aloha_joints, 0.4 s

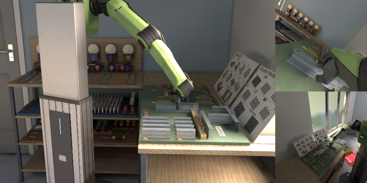R joints -48 56 55 58 40, 165 -526 56, 34 13 -93, 85 37 36, 28, tips 15 25 124, 24 68 125, 6 69 125, -10 40 66. Torso joints 888. Base. Camera -1322 -1004 579, 87 42 -28, 43 -90 0
[-0.831, 0.971, 0.961, 1.020, 0.696, 0.29, 0.015, 0.025, 0.124, 0.024, 0.068, 0.125, 0.006, 0.069, 0.125, -0.010, 0.040, 0.066, 0.888, 0.000, 0.000, 0.000]

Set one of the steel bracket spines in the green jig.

[-0.824, 0.968, 0.974, 1.000, 0.689, 0.18, 0.015, 0.029, 0.124, 0.024, 0.060, 0.125, 0.006, 0.063, 0.125, -0.010, 0.040, 0.066, 0.888, 0.000, 0.000, 0.000]
